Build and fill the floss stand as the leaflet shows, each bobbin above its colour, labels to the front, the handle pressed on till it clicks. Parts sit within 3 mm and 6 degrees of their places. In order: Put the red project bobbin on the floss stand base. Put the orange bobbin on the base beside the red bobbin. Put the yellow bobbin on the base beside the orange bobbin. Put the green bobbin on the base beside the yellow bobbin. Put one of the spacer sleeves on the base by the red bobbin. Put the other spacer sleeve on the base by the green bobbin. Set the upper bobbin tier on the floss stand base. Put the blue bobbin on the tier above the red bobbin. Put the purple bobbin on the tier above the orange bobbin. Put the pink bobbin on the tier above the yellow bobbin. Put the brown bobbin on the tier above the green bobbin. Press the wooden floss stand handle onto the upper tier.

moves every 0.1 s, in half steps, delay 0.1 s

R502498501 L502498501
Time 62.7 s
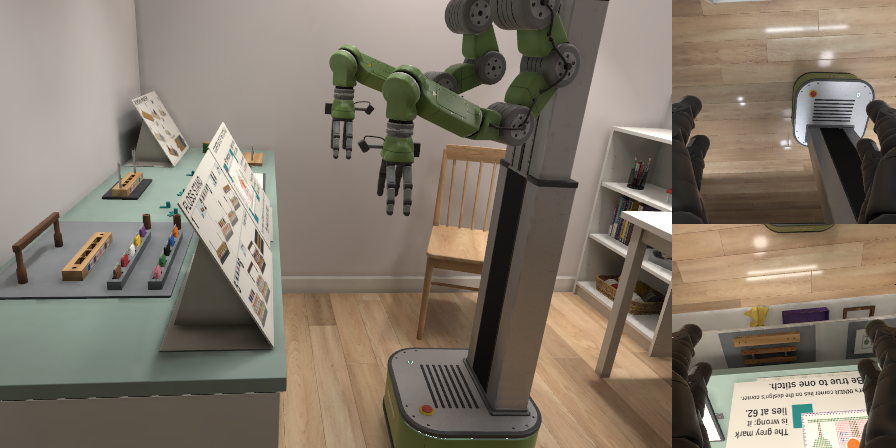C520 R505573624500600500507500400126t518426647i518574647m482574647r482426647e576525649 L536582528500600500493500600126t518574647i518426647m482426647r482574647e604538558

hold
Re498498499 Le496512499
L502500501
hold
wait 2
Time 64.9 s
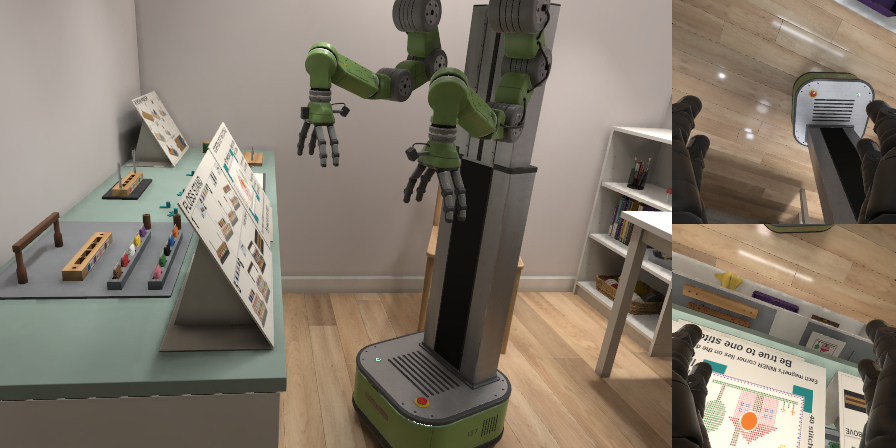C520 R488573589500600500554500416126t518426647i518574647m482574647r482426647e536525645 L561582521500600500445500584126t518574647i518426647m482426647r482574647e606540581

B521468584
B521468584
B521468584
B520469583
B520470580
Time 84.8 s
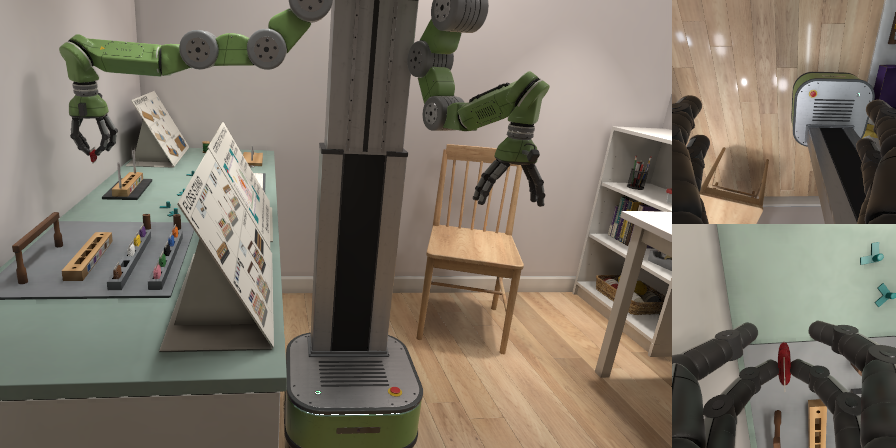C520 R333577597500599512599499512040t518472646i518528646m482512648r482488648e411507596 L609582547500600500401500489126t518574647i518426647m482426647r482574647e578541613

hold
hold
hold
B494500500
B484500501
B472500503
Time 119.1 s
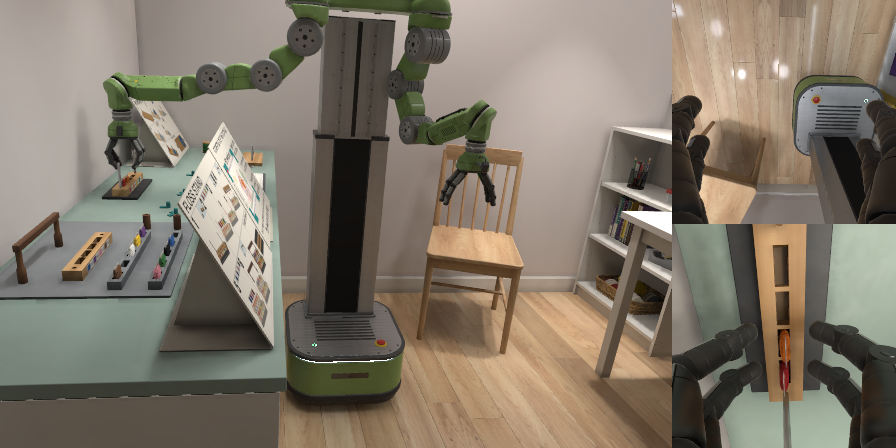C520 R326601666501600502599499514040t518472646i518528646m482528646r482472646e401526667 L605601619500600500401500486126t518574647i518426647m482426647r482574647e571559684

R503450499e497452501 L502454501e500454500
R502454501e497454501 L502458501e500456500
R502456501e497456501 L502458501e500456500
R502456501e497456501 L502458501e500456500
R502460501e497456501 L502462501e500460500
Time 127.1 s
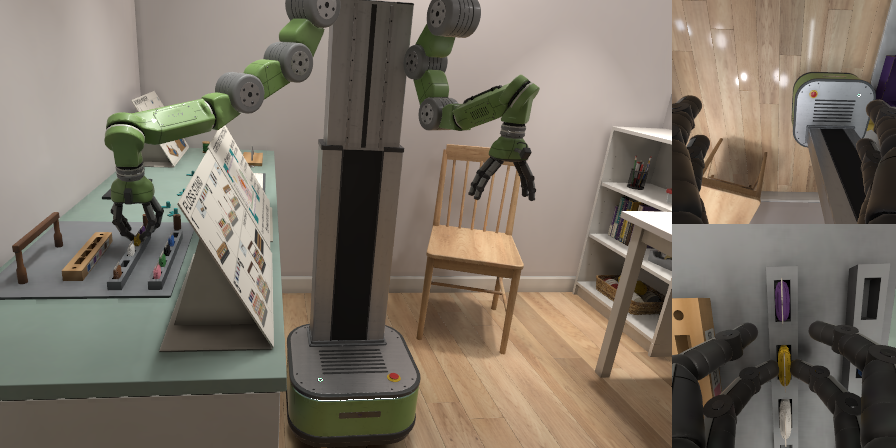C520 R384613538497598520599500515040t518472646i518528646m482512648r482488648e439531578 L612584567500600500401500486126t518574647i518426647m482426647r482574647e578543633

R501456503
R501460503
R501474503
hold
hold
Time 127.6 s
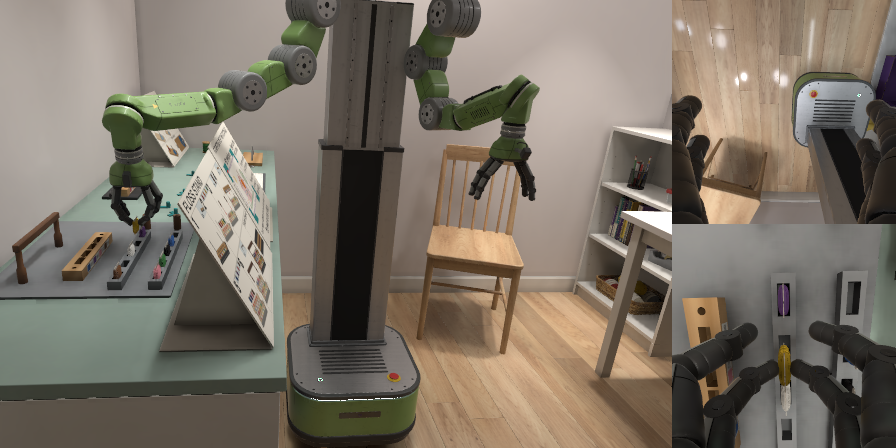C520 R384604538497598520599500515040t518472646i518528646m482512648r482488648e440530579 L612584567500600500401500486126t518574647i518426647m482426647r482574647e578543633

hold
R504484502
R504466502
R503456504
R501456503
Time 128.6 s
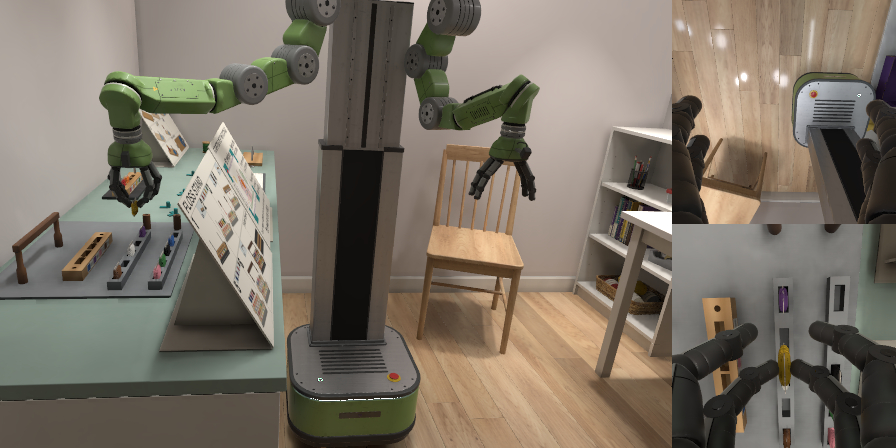C520 R384593538497598520599500515040t518472646i518528646m482512648r482488648e441526579 L612584567500600500401500486126t518574647i518426647m482426647r482574647e578543633

B499500500
B493500500
B481500500
B468500500
B456500500
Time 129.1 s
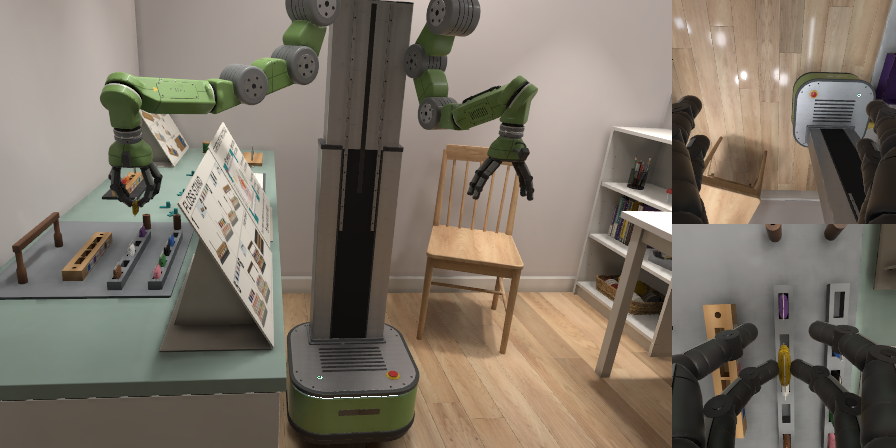C520 R383594543497598521599500515040t518472646i518528646m482512648r482488648e440526587 L611585573500600501401500486126t518574647i518426647m482426647r482574647e576543641

B447500500
B440500500
B438500500
B439500500
B444500500
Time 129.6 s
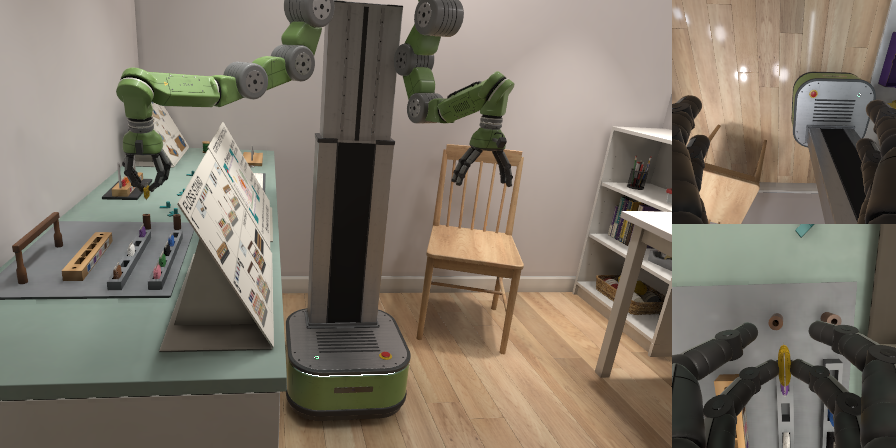C520 R378593577497598520599500515040t518472646i518528646m482512648r482488648e436526617 L606584606500600500401500486126t518574647i518426647m482426647r482574647e572543671

B451500500
B462500500
B473500500
B487500500
hold
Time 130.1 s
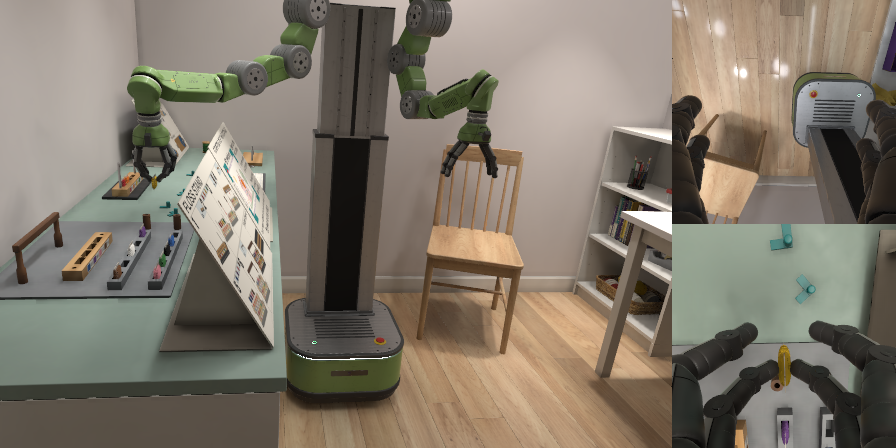C520 R376593595497598520599500515040t518472646i518528646m482512648r482488648e433526634 L604584625500600499401500486126t518574647i518426647m482426647r482574647e570543688

hold
hold
R501498503
hold
hold
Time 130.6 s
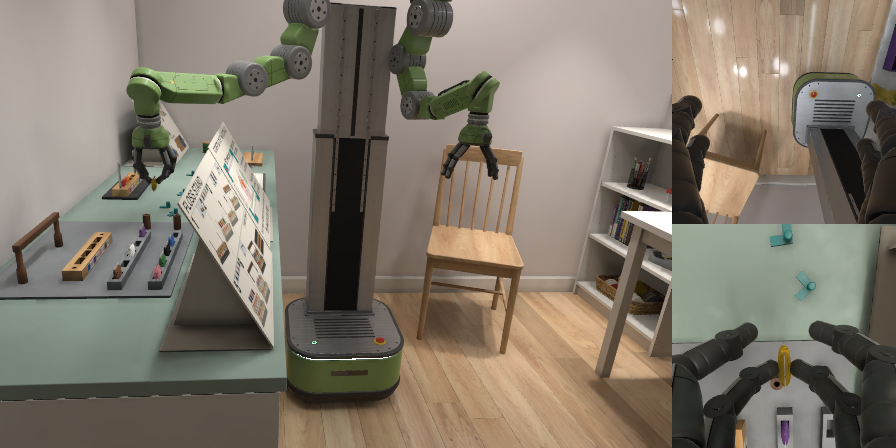C520 R376593593497598520599500515040t518472646i518528646m482512648r482488648e433526635 L604585623500600500401500486126t518574647i518426647m482426647r482574647e570543689

hold
hold
hold
R495490511
R486480529
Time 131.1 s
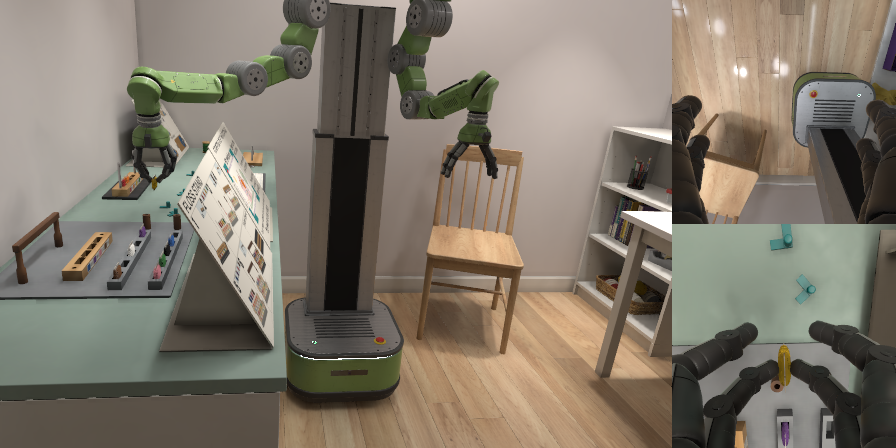C520 R376593594497598520599500515040t518472646i518528646m482512648r482488648e433526635 L604584623500600500401500486126t518574647i518426647m482426647r482574647e570543689

R474476548502500501500
R466476561
R459474571504500500500
R451474581
R449476586504500500500 L502500501
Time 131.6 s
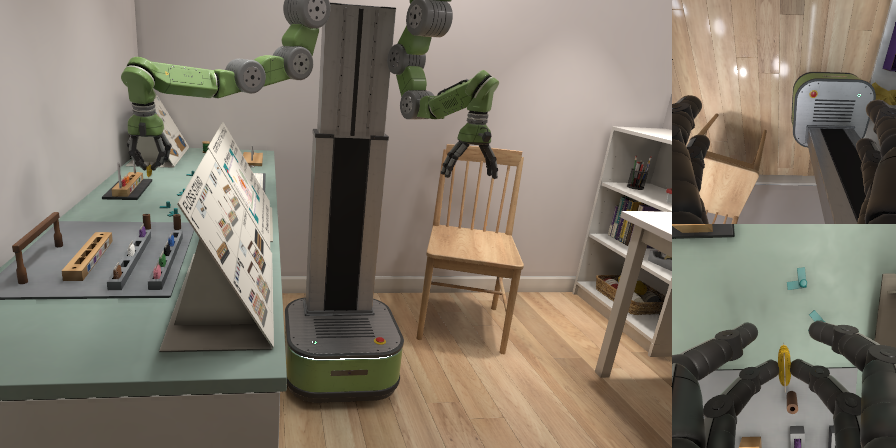C520 R365586611496597522599500515040t518472646i518528646m482512648r482488648e430524642 L604584624500600500401500486126t518574647i518426647m482426647r482574647e570543689

R448478588504500500500
R447476590505500503500
R445476593505500503500
R447478594
R446478592504500500500
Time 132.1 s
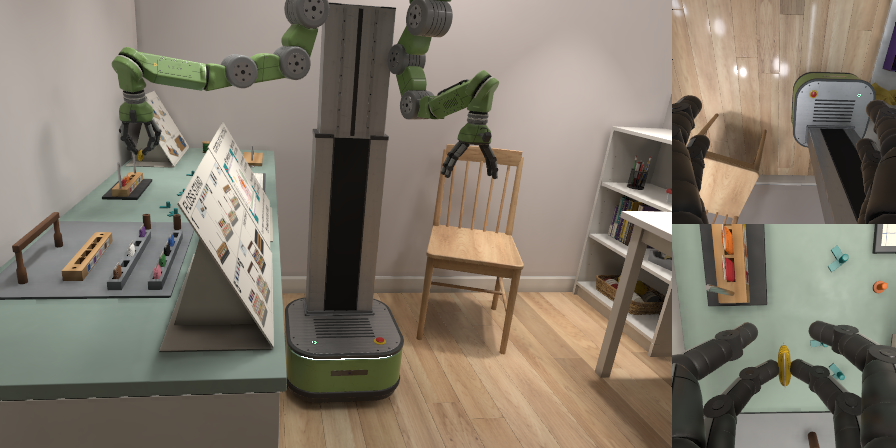C520 R350581635496597525599500515040t518472646i518528646m482512648r482488648e423521651 L604584623500600500401500486126t518574647i518426647m482426647r482574647e570543689

R446480592506500501500
R444480591505500503500
R447484590505500503500
R449484586
R454486580504500502500
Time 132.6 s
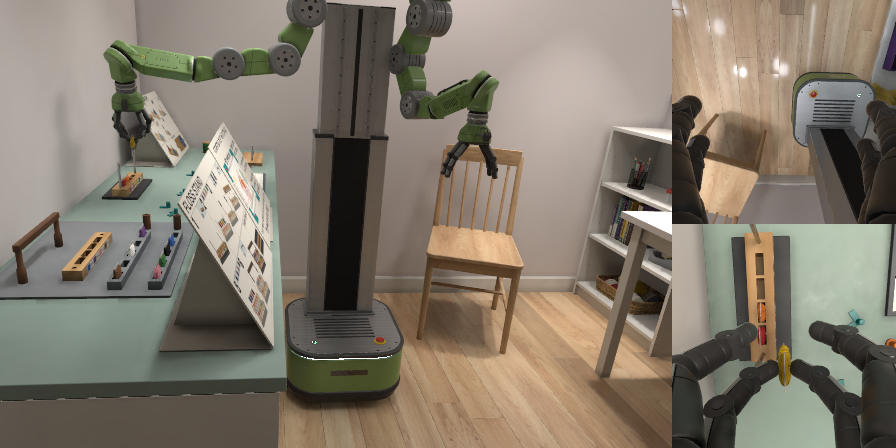C520 R335577659496596529599500515040t518472646i518528646m482512648r482488648e413516659 L604584623500600500401500486126t518574647i518426647m482426647r482574647e570543689

R458488573504500502500
R466494561504500502500
R472496549
R481500535
R489502523
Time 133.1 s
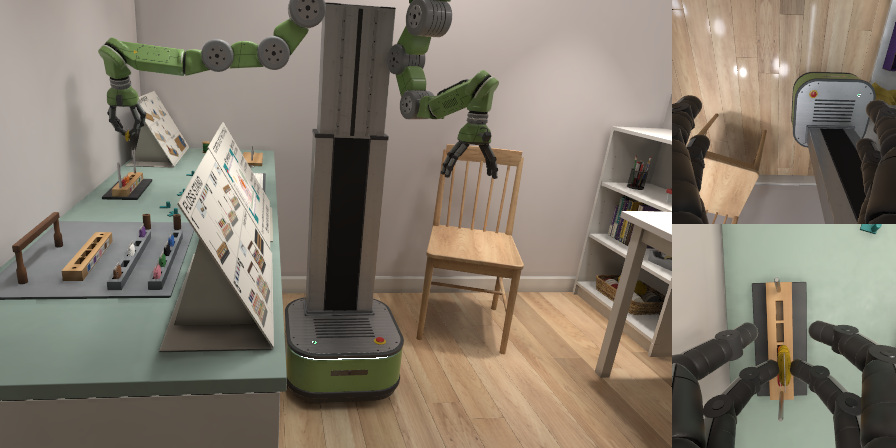C520 R326576674496595531599500515040t518472646i518528646m482512648r482488648e405512664 L604584624500600500401500486126t518574647i518426647m482426647r482574647e570543689

R497502512502500501500
R500500504
hold
hold
hold
R502506501e500504500 L502508501e500508500
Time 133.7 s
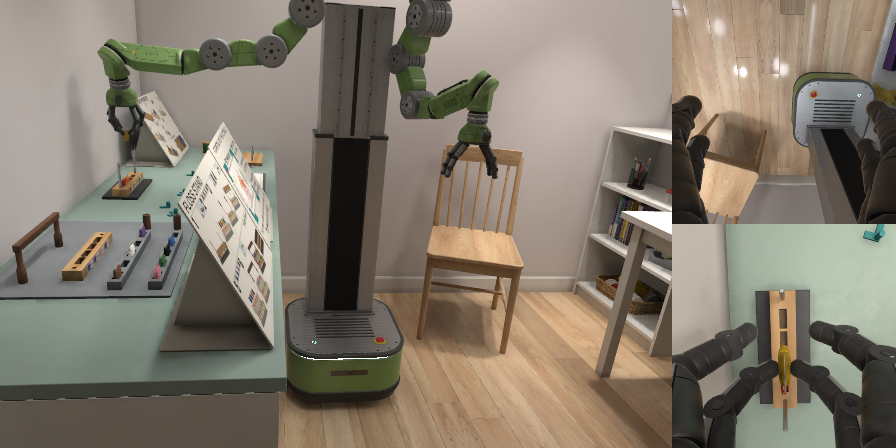C520 R325576675495595532599500515040t518472646i518528646m482512648r482488648e404511665 L604584624500600500401500486126t518574647i518426647m482426647r482574647e570543689

R502518501e500516500 L502520501e500520500
R504532502e500530500 L502534501e499534502
R502544501e500540500 L502546501e499542502
R502552501e500546500 L502554501e499548502
R502548501e500546500 L502550501e499548502
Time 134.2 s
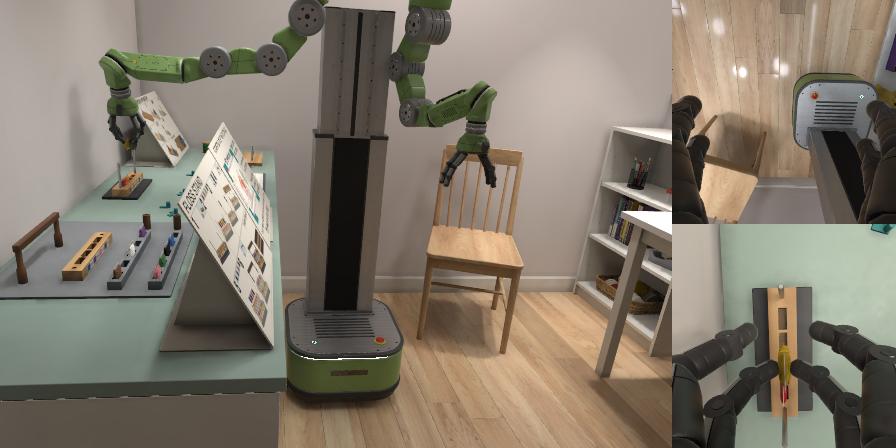C520 R325586675495595532599500515040t518472646i518528646m482512648r482488648e404520665 L604595624500600500401500486126t518574647i518426647m482426647r482574647e570552689

R502542501e500544500 L502544501e500544500
R502540501e500544500 L502542501e500542500
R502542501e500544500 L502544501e499544502
R504542502e500544500 L502544501e500544500
R504540502e500542500 L502544501e500544500
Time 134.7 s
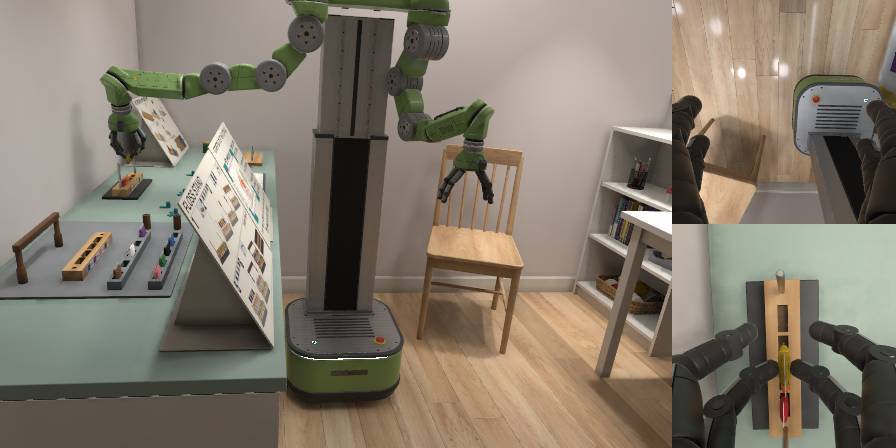C520 R325598675495595532599500515040t518472646i518528646m482512648r482488648e404532665 L604607624500600500401500486126t518574647i518426647m482426647r482574647e570564689

R502540501e500542500 L502542501e500542500
R502536501e500540500 L502538501e500540500
R502526501e500536500 L502528501e500534500
R502512501e500520500 L502514501e500520500
Re500506500
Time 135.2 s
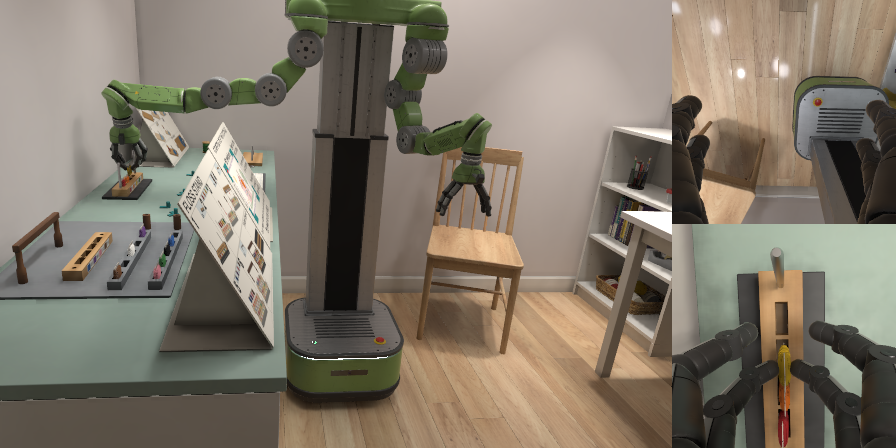C520 R325607675495595532599500515040t518472646i518528646m482512648r482488648e404542665 L604615623500600500401500486126t518574647i518426647m482426647r482574647e570574689

hold
hold
R501504503
R499508502
R500510500500502500500
R502506501
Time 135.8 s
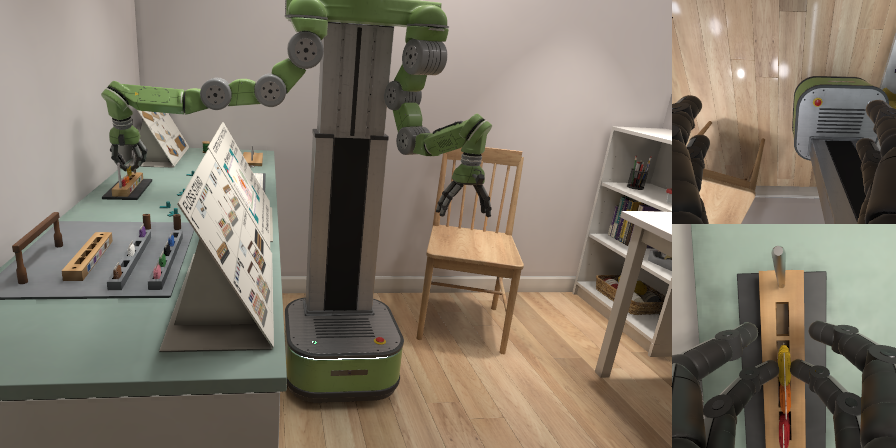C520 R324608675496595532599500515040t518472646i518528646m482512648r482488648e403542665 L604615623500600500401500486126t518574647i518426647m482426647r482574647e570574689

R503504499
R504504497
hold
R503500499
hold
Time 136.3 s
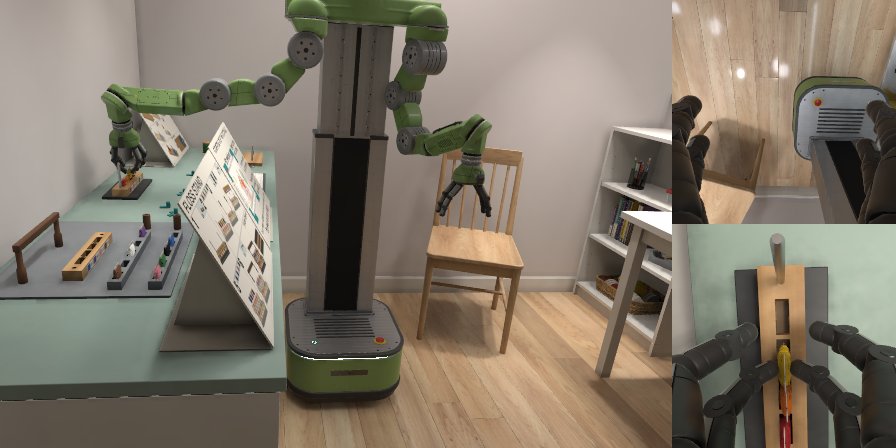C520 R325609675496595532599500514040t518472646i518528646m482512648r482488648e404542664 L604615623500600500401500486126t518574647i518426647m482426647r482574647e570574689

hold
R501500503
R501502503498500499500
R500508504494500499500
R501512507489500499500
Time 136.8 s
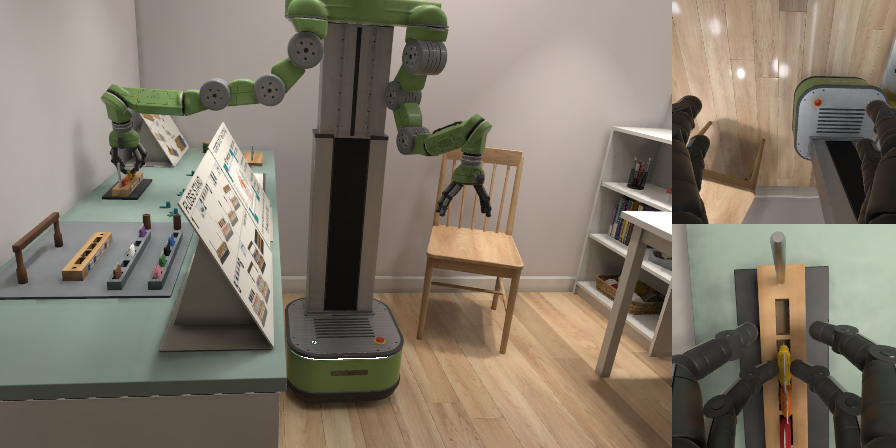C520 R324610675496595531599499514040t518472646i518528646m482512648r482488648e403542665 L604615623500600500401500486126t518574647i518426647m482426647r482574647e570574689

R502516510486500497500
R500514509483500498500
R501506507487500498500
R501500503
L502500501
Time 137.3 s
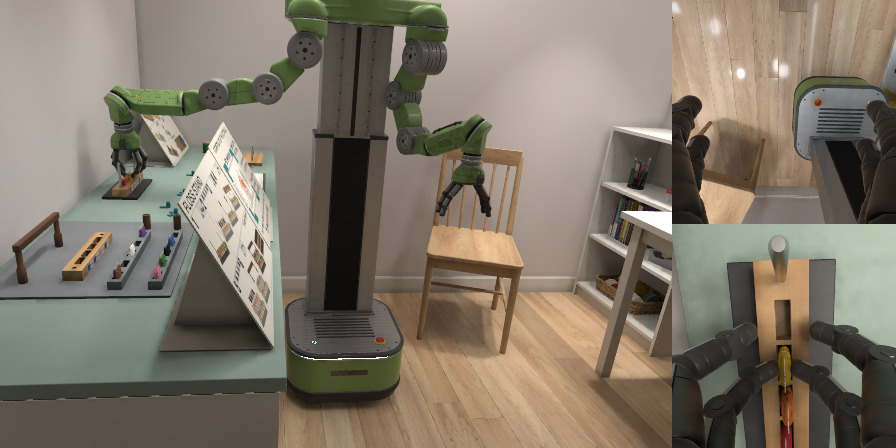C520 R324613676498598521599499514040t518472646i518528646m482512648r482488648e402542669 L604615624500600500401500486126t518574647i518426647m482426647r482574647e570574689

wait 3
Rm500493498r500507498
Rm500499500r500501500
Rt500499500i500501500m500501500r500499500
Rt500498500i500502500m500502500r500498500
Rt500497500i500503500m500502499r500498499
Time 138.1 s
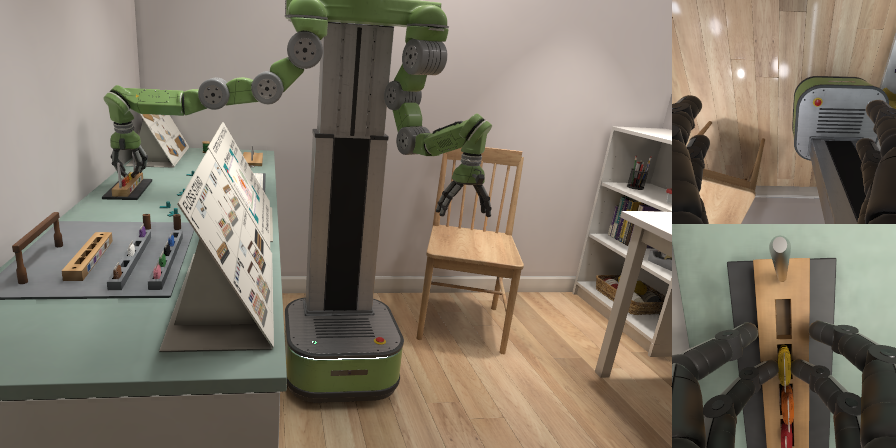C520 R324613676498598520599499514041t518471646i518528646m482514648r482487648e402542669 L604615624500600500401500486126t518574647i518426647m482426647r482574647e570574689

Rt500496500i500504500m500503499r500497499
Rm500504500r500496500
Rt500499500i500501500m500506500r500494500
Rt500502500i500498500m500510499r500490499
R504496502t500503500i500497500m500511499r500489499 L502498501
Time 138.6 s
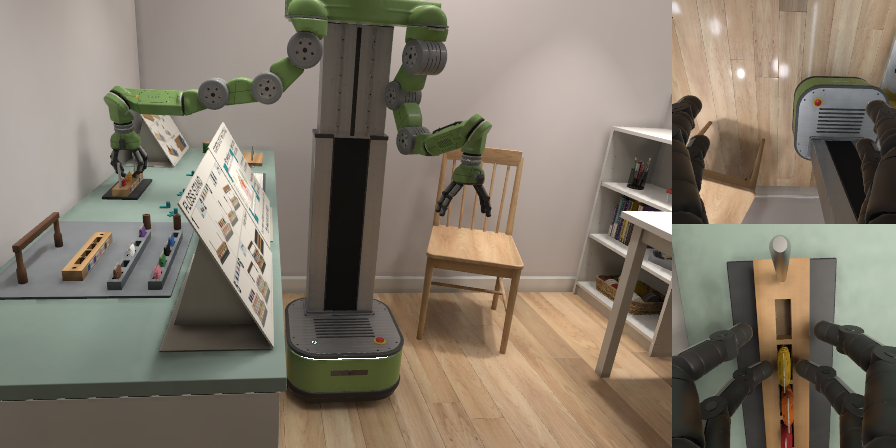C520 R324613676498598520599499514048t518468646i518531646m482520647r482480647e402542669 L604615624500600500401500486126t518574647i518426647m482426647r482574647e570574689

R504488502t500504500i500496500e500488500 L502490501e500490500
R502474501e500474500 L502478501e500476500
R500460500e498458499 L502462501e499462502
R502450501e500452500 L502452501e500452500
R502440501e502448501 L502444501e500446500
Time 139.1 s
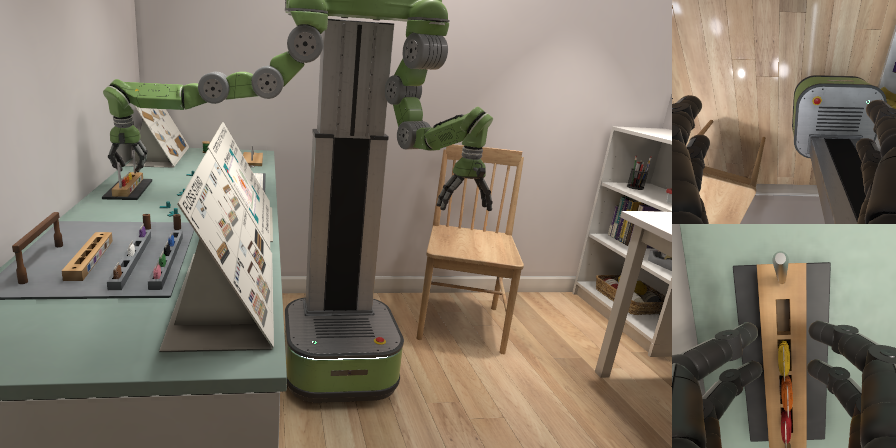C520 R324606676498598521599499514040t518472646i518528646m482528647r482472646e402534669 L604607623500600500401500486126t518574647i518426647m482426647r482574647e570566689

R504440502e502450501 L502444501e500446500
R504448502e500452500 L502448501e500450500
R502454501e498454499 L502456501e500456500
R502456501e498454499 L502458501e500458500
R502456501e500456500 L502458501e500458500
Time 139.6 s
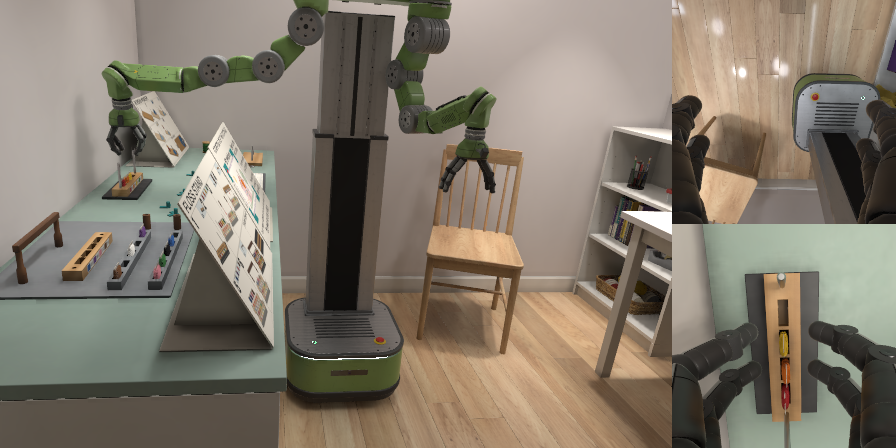C520 R324592676498598521599499514040t518472646i518528646m482528647r482472646e402522669 L604594624500600500401500486126t518574647i518426647m482426647r482574647e570553689

R502456501e500456500 L502458501e500458500
R502458501e500458500 L502462501e499460502
R502466501e498460499 L502468501e499464502
R502480501e498472499 L502482501e496474503
Re500486500 Le499488502
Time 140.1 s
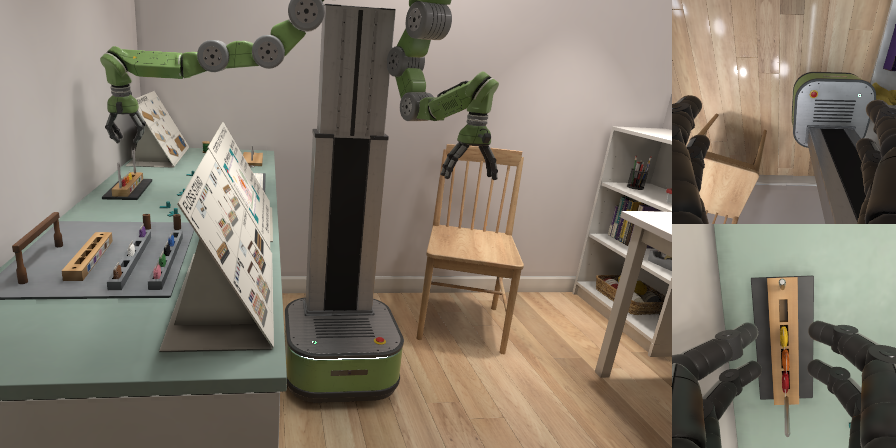C520 R324583676498598520599499514040t518472646i518528646m482528647r482472646e402512669 L604585624500600500401500486126t518574647i518426647m482426647r482574647e570543689

hold
hold
hold
B506500500
B516500500
B527500500
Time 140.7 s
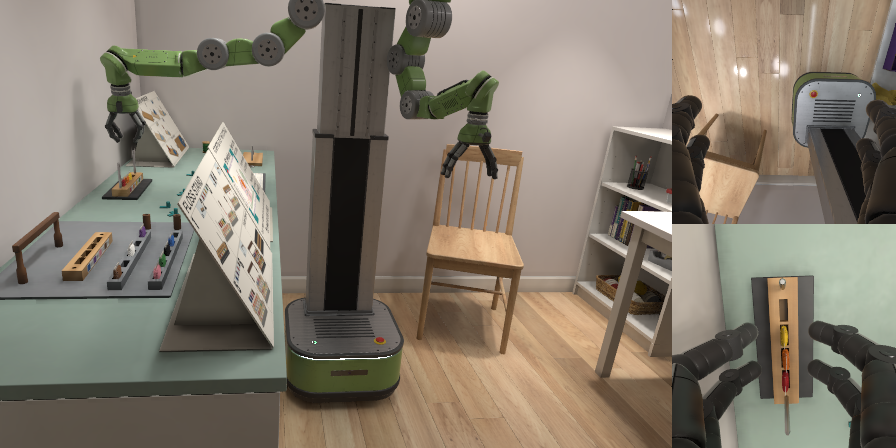C520 R324583675498598520599499514040t518472646i518528646m482528647r482472646e402511666 L604584623500600499401500486126t518574647i518426647m482426647r482574647e570543686

B537500500
B546501500
B552501500
B556500500
B558500500
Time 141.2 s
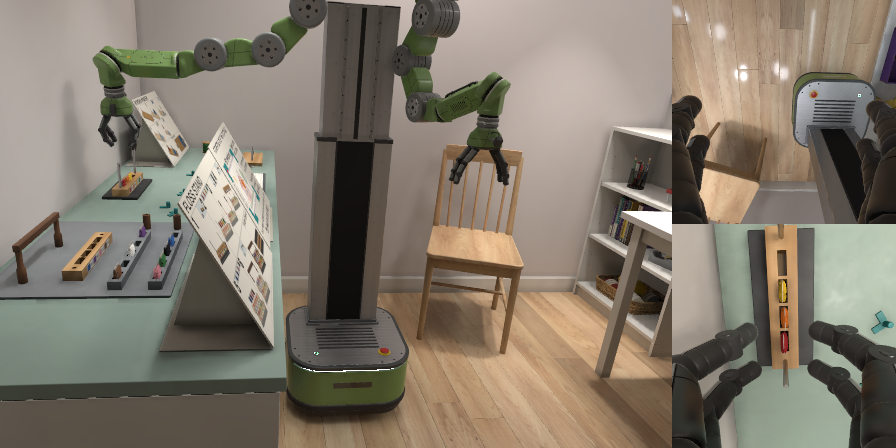C520 R328583651498598521599499514040t518472646i518528646m482528647r482472646e406511641 L608585599500600500401500486126t518574647i518426647m482426647r482574647e574543662

B557500499
B553501499
B548501500
B541500500
B531500500
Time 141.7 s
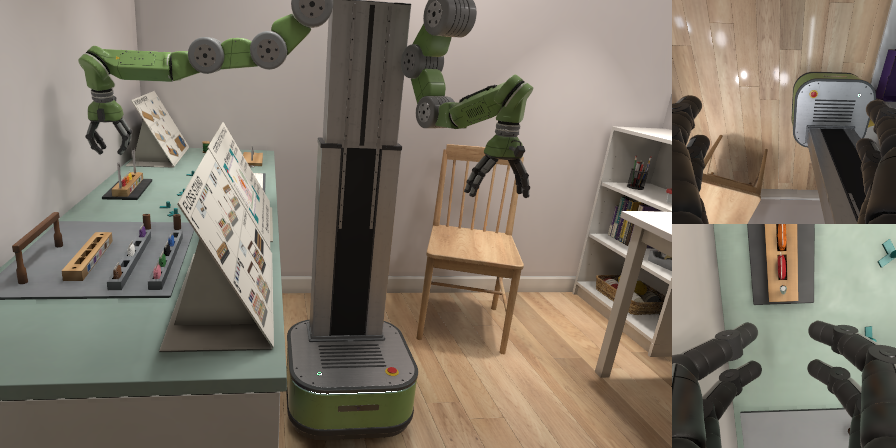C520 R332583623498598521599499514040t518472646i518528646m482528647r482472646e410511615 L612585570500600500401500486126t518574647i518426647m482426647r482574647e578543635

B521500500
B510500500
hold
hold
hold
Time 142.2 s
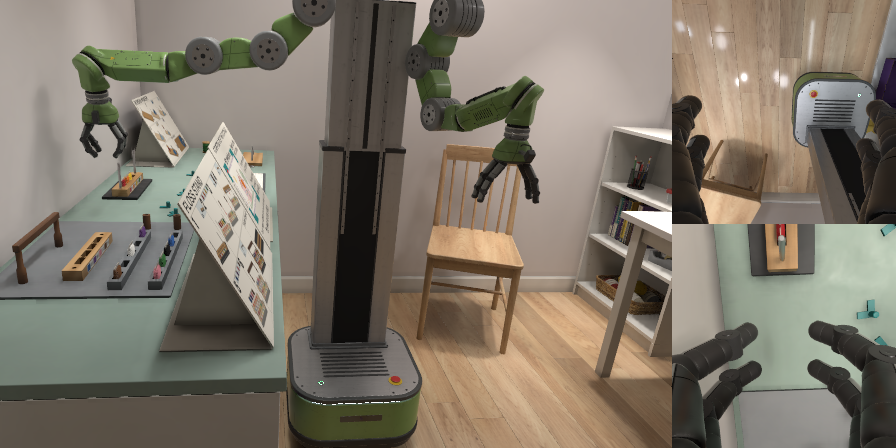C520 R333583617498598521599499514040t518472646i518528646m482528647r482472646e411511609 L613585564500600500401500486126t518574647i518426647m482426647r482574647e578543630

hold
hold
hold
hold
hold
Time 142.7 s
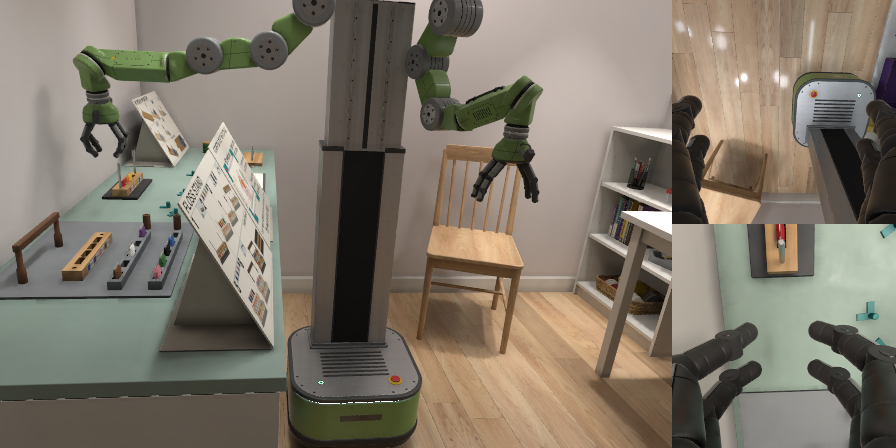C520 R333583617498598521599499514040t518472646i518528646m482528647r482472646e411511609 L613585564500600500401500486126t518574647i518426647m482426647r482574647e578543629

hold
R510496494
R519494478
R530496461
R538500450
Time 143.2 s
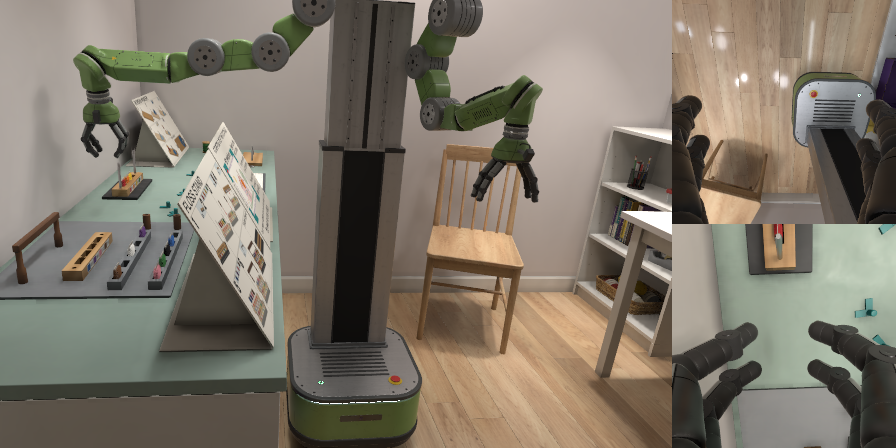C520 R334583615498598520599499514040t518472646i518528646m482528647r482472646e412513608 L613584564500600500401500486126t518574647i518426647m482426647r482574647e578543629

R549506435
R556508425
R562512419
R563514417
R564516415
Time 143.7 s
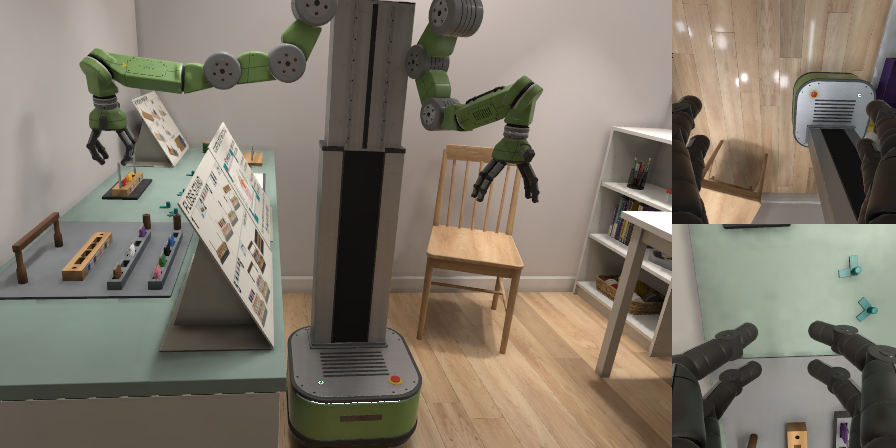C520 R349585594497598521599500514040t518472646i518528646m482528647r482472646e427522599 L613585564500600500401500486126t518574647i518426647m482426647r482574647e578543629

R563516413
R563518413500498500500
R564518415
R565518416
R564516415
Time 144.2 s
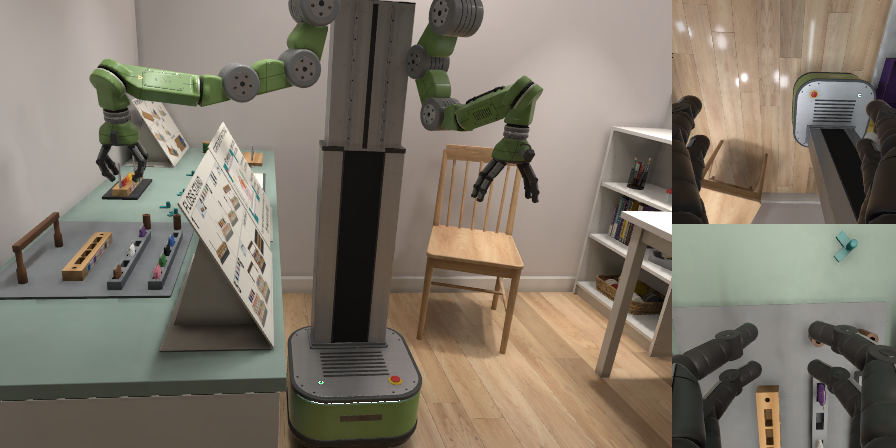C520 R366590571497598521599500515040t518472646i518528646m482528647r482472646e438528591 L613585564500600500401500486126t518574647i518426647m482426647r482574647e578543629

R564518415
R564520415
R564520415
R562518414
R563520417
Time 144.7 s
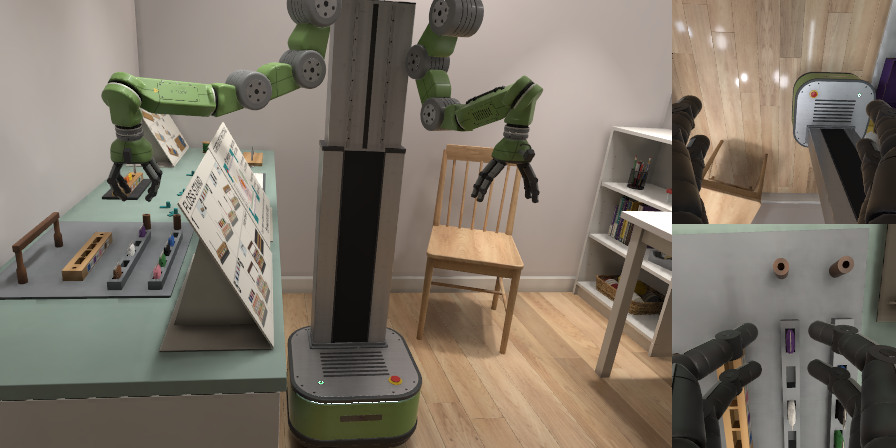C520 R383595547497598521599500515040t518472646i518528646m482528647r482472646e445531582 L613585564500600500401500486126t518574647i518426647m482426647r482574647e578543629

R563520417
R563520417
R562520419
R556520427
R549520437497498501500
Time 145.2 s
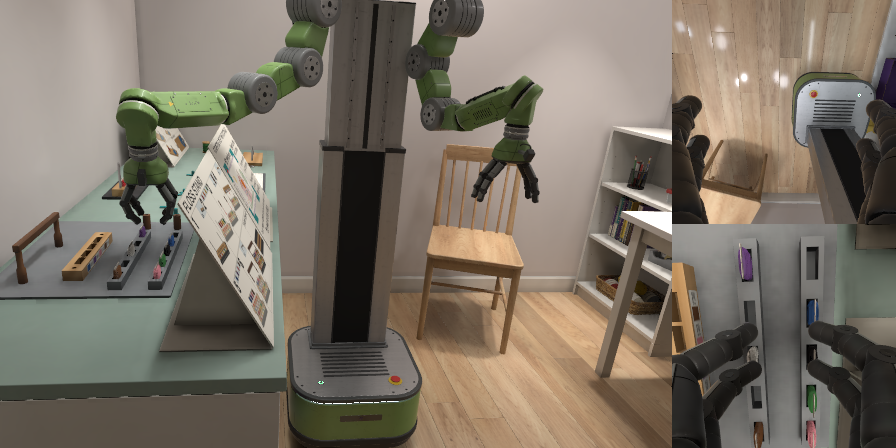C520 R399602525497598522599500515040t518472646i518528646m482528647r482472646e448530570 L613585564500600500401500486126t518574647i518426647m482426647r482574647e578543629

R541516447
R534514459
R524512469
R516512481
R509506491
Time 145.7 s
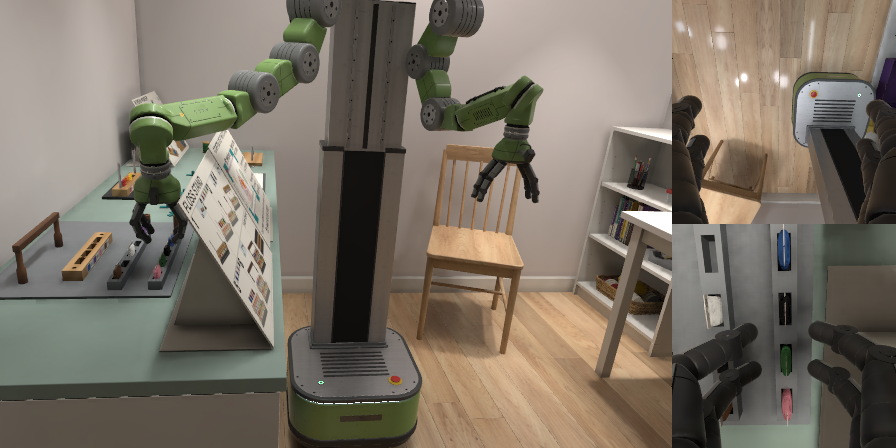C520 R408606512497598521599500515040t518472646i518528646m482528647r482472646e450529563 L613585564500600500401500486126t518574647i518426647m482426647r482574647e578543630

hold
hold
hold
R499512502
R497526501
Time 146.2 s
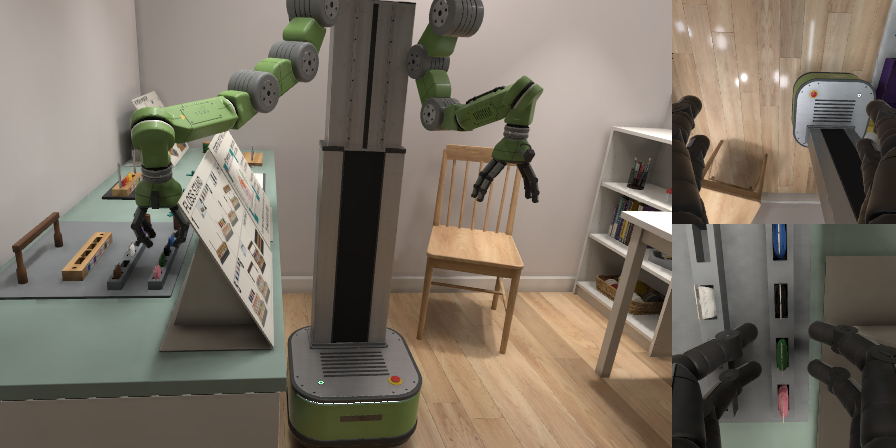C520 R408607511497598520599500516040t518472646i518528646m482528647r482472646e450529563 L613585564500600500401500486126t518574647i518426647m482426647r482574647e578543630

R499530502
R499526502
R500522500
R501516503
hold
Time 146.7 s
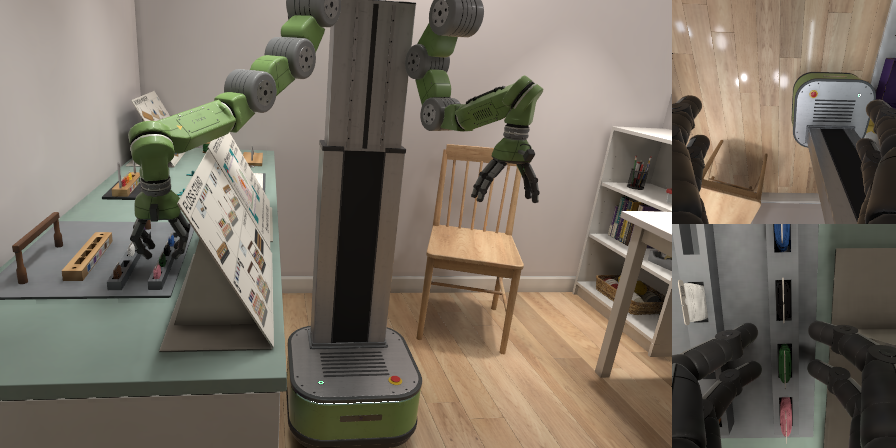C520 R408615511497598521599500515040t518472646i518528646m482528647r482472646e448528560 L613585564500600500401500486126t518574647i518426647m482426647r482574647e578543630

hold
R502498501
hold
hold
Rm500491500r500509500
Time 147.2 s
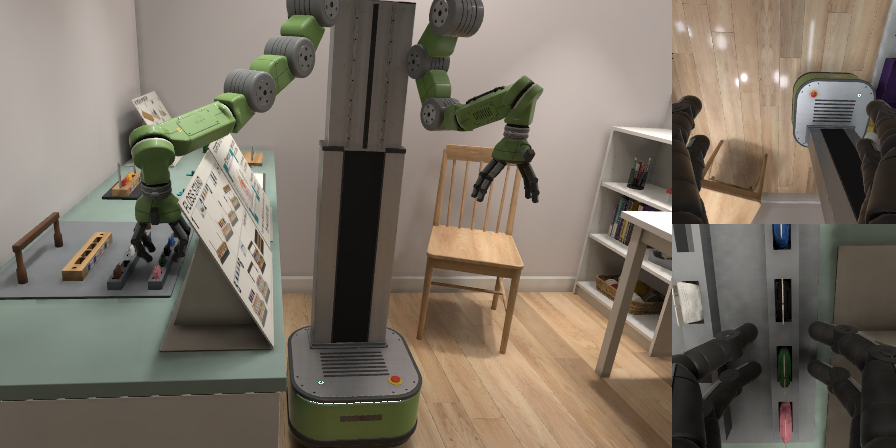C520 R408616511497598521599500516040t518472646i518528646m482528647r482472646e448529560 L613585564500600500401500486126t518574647i518426647m482426647r482574647e578543630

Rm500489500r500511500
Rm500489500r500511500
Rm500488499r500512499
Rm500487498r500512498
Rm500488498r500512498
